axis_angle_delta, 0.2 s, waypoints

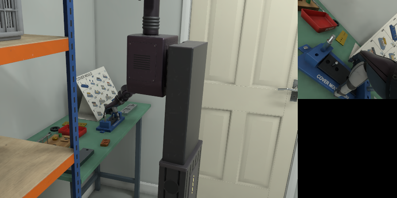R 442 -372 44, 1 -5 -100, 99 10 1, 59, tips 12 -10 103, 13 86 105, 5 37 62, -8 34 56, -18 33 50. Base. Camera -370 1015 663, 36 -88 -30, -92 -39 4

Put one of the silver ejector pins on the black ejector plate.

position: 0.5 1.3 2.0; rotation: 0.95 0.03 0.31 0.9; gripper: 4.3; thumb: 0.0 1.4 0.1; index: -0.1 -0.9 0.1; middle: 0.0 0.0 0.0; ring: 0.0 0.0 -0.1; little: 0.0 0.0 0.0
